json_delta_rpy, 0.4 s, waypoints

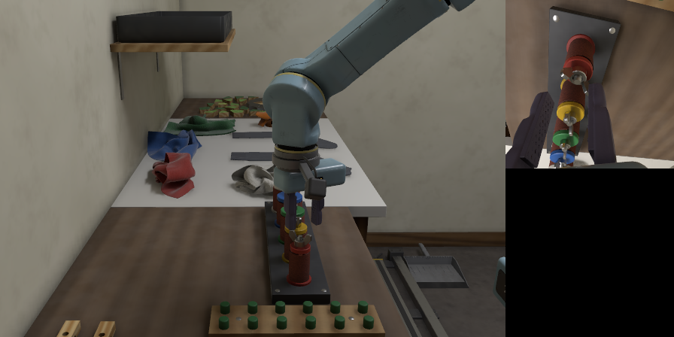R 565 -1 125, 0 0 -100, 91 41 0, 34. Base. Camera 635 700 444, -1 -95 -32, -100 1 0

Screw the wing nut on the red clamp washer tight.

{"arm": {"position": {"x": -4.8, "y": 5.4, "z": 0.2}, "rotation": {"roll": -0.4, "pitch": 0.2, "yaw": 34.8}}, "base": {"forward": 0.1, "left": -0.1, "turn_left": 0.0}}
